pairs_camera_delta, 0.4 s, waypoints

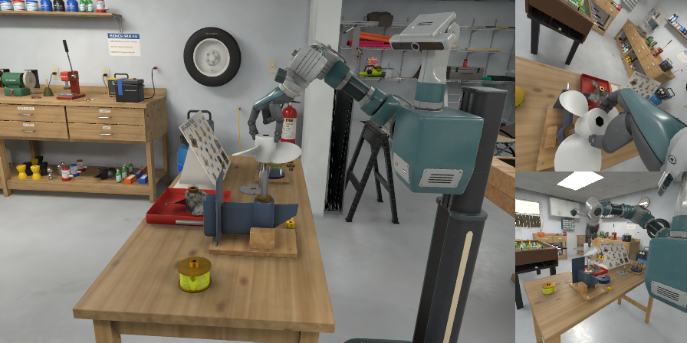R 23 -97 1023, -3 95 31, -84 -19 51, 46, tips 15 15 124, 24 77 125, 6 77 125, -10 42 56, -22 41 51. Camera 557, 3 -95 -31

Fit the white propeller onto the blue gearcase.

position x=-1 y=+59 z=+19 rotation rx=-0.3 ry=+0.2 rz=-0.7 grip=-15 thumb thumb_x=+2 thumb_y=+31 thumb_z=-8 index index_x=-1 index_y=-16 index_z=-3 middle middle_x=-1 middle_y=-16 middle_z=-5 ring ring_x=+0 ring_y=+0 ring_z=+0 little little_x=+1 little_y=-1 little_z=+1
